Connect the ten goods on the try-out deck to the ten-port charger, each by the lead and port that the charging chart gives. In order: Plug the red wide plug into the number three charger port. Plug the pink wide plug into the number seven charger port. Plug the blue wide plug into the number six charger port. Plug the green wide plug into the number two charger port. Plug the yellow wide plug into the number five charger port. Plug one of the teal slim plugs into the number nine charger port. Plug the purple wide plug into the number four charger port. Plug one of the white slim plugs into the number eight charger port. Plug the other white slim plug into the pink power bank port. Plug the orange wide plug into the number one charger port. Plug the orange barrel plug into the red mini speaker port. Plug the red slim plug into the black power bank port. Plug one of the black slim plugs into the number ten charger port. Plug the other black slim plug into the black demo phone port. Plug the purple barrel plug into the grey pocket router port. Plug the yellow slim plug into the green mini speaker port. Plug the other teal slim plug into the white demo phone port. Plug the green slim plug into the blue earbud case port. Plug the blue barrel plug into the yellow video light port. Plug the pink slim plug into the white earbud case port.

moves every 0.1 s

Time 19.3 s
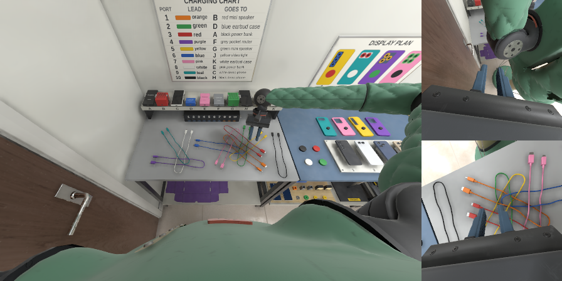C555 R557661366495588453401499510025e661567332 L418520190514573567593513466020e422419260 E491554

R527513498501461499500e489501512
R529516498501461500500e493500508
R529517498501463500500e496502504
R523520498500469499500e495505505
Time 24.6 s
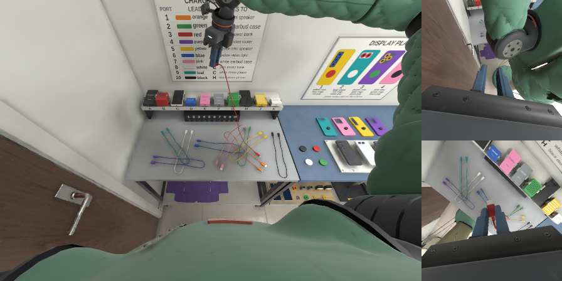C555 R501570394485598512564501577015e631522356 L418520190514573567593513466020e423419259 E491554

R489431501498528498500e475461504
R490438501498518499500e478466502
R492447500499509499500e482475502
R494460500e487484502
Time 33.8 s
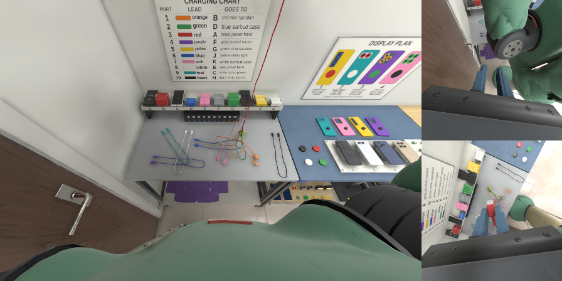C555 R553521382513599510558501418015e655500326 L418520190514573567593513466020e422419260 E491554

hold
R497515496500490500500e503506500
R495531494500478500500e508515499
R494539493500470500500
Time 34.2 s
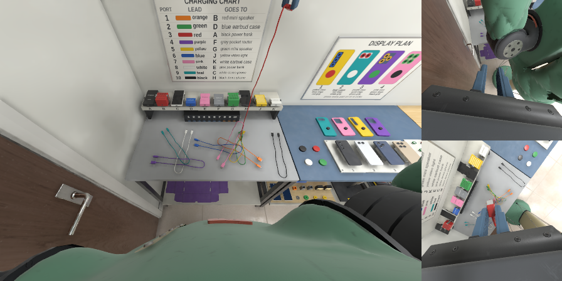C554 R552530381511599512573500432015e657503326 L418520190514573567593513466020e423419260 E491554

R493539494500465500500
R488538496500461500500
R484533498500460500500e503518505
R479529500500460500500e499514508
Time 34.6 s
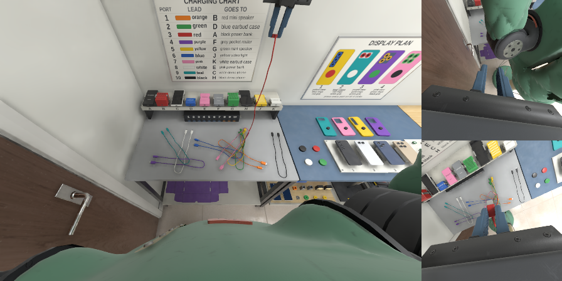C555 R546546380503599516598500483015e660512327 L418520190514573567593513466020e422419260 E491554

R477524502500461500500e497513510
R475522503500460500500e494513513
R475520504500461500500e491512515
R473518505500461500500e489511517
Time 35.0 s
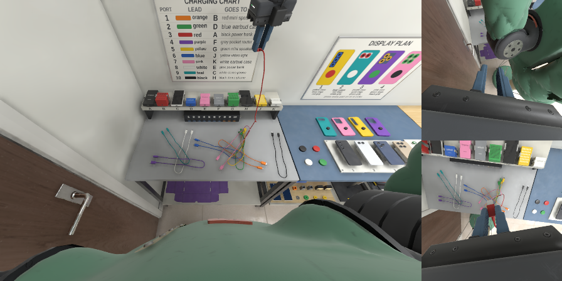C554 R536556383494599515591500541015e658517332 L418520190514573567593513466020e422419260 E491554

R472517506500461501500e485510519
R470516507500461501500e483509521
R467516507500460500500e480509524
R464517507501462500500e475510527
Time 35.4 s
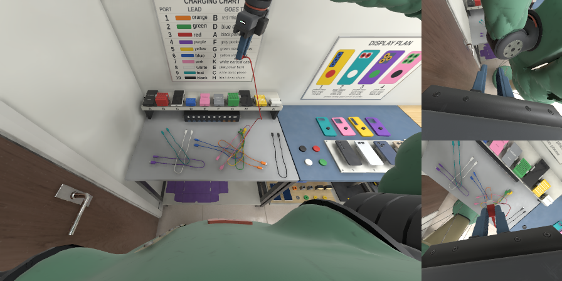C555 R523564386486599508554501584015e650520341 L418520190514573567593513466020e422419260 E491554

R463518508501464500500e473512528
R467517508500471500500e474509525
R473514506500479500500
R485507503501489501500
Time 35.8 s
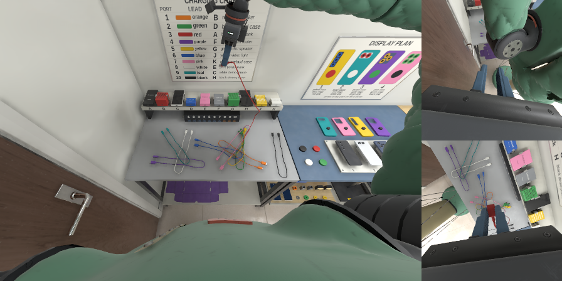C555 R511571389484599502518501598015e640523350 L418520190514573567593513466020e423419259 E491554

R495501499
R500498498500500500500
hold
R499498499500500500500
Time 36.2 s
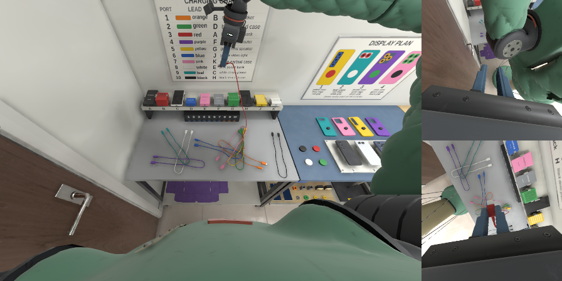C555 R510571389484599502517500598015e639524351 L418520189514573567593513466020e423419259 E491554

hold
hold
hold
hold
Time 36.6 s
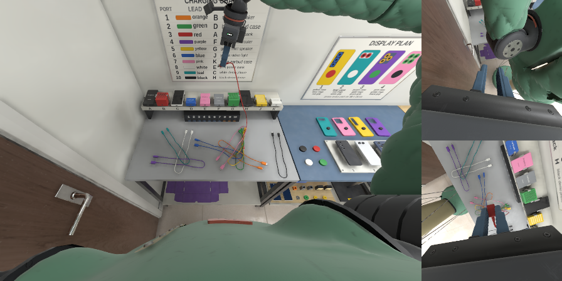C555 R511571389483599502517500599015e639524351 L418520190514573567593513466020e423419259 E491554

R499498498
hold
hold
hold
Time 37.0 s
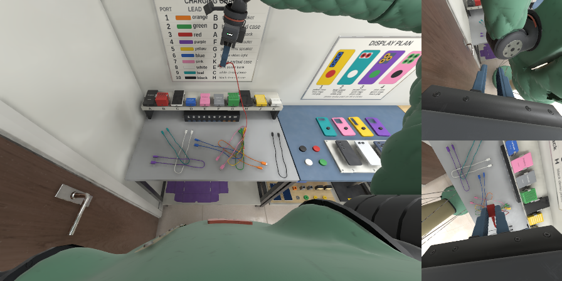C555 R510571389483599503517500598015e639524351 L418520190514573567593513466020e423419259 E491554

hold
hold
hold
hold
hold
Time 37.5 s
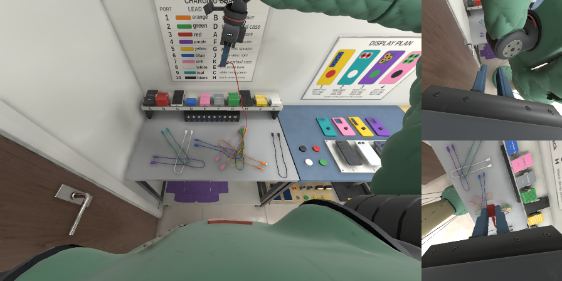C555 R510571389483599502517500598015e639524351 L418520190514573567593513466020e423419259 E491554

R508493506500503500500
R516487513500506500500
R521484517500508500500
R520484517500509499500
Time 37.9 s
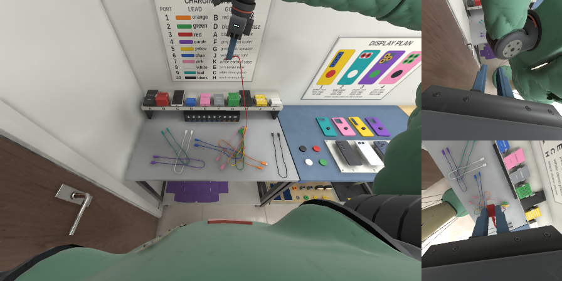C555 R517567395484599504526501597015e643524348 L418520190514573567593513466020e423419259 E491554

R520484517500511499500e506495494
R520483517501512500500e506494493
R520482516501512500500e506495493
R520482515500513499500e506496494
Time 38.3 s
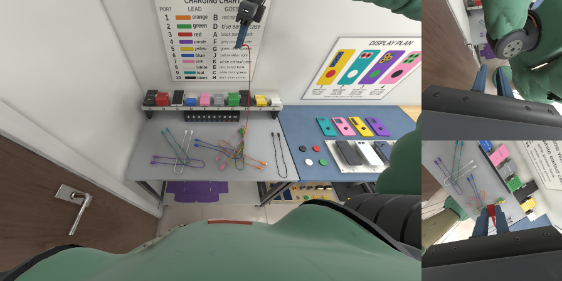C555 R526560403485599507542500591015e646521345 L418519190514573567593513466020e423419259 E491554

R519481514500513499500e504494495
R519478513500513500500
R519477511500513500500
R518475510500512500500
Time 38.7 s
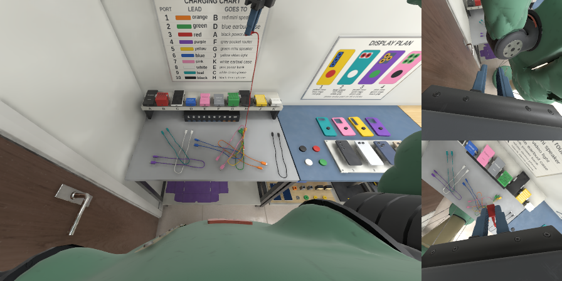C555 R535552409486599509559501581015e649519341 L418520190514573567593513466020e423419259 E491554

R517474507501511499500
R515473504501510499500
R513473502500508500500
R511475502500506500500e500492497
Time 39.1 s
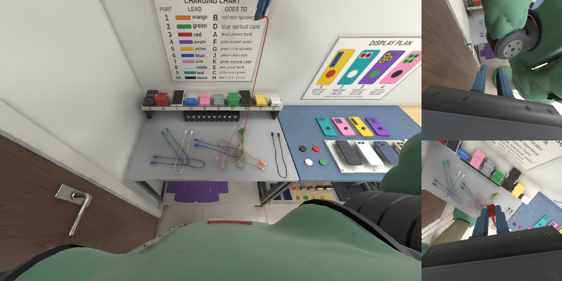C555 R541541412488599511569501572015e650516339 L418520190514573567593513466020e422419259 E491554

R507485501e499494499
hold
hold
hold
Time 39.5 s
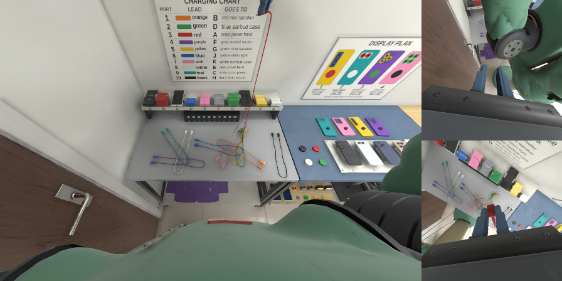C555 R543539412488599511570500571015e651515338 L418520190514573567593513466020e422419259 E491554

hold
hold
hold
hold
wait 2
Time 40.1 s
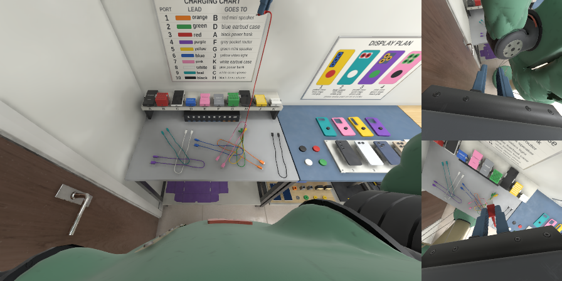C555 R543539412488599512570500571015e651515338 L418520190514573567593513466020e422419259 E491554

hold
hold
hold
hold
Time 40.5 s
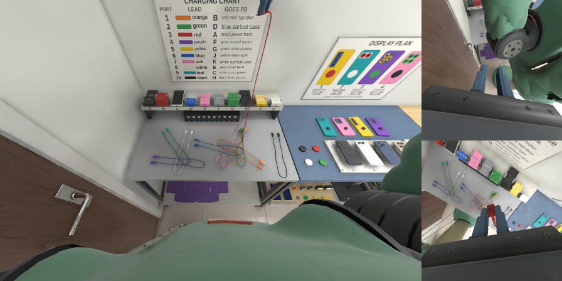C555 R543539412488599512570500571015e651514338 L418520190514573567593513466020e422419259 E491554

hold
hold
hold
hold
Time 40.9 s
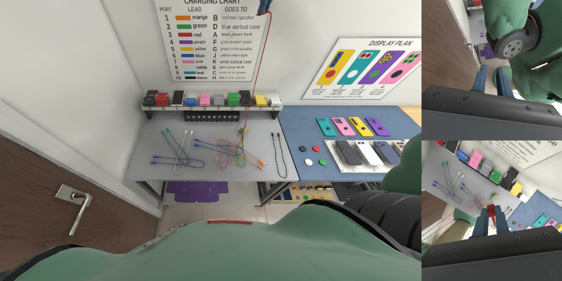C555 R543539412488599512570500571015e651515338 L418520190514573567593513466020e422419259 E491554

hold
hold
hold
hold
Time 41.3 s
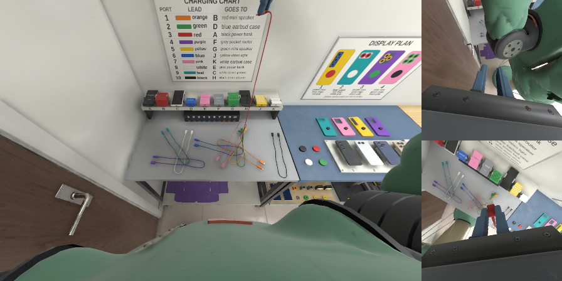C555 R543539412488599512570500571015e651514338 L418520190514573567593513466020e422419259 E491554

L500493498490499500540
L501485498480498501500
L502479501475498501500
L504476502474499500500
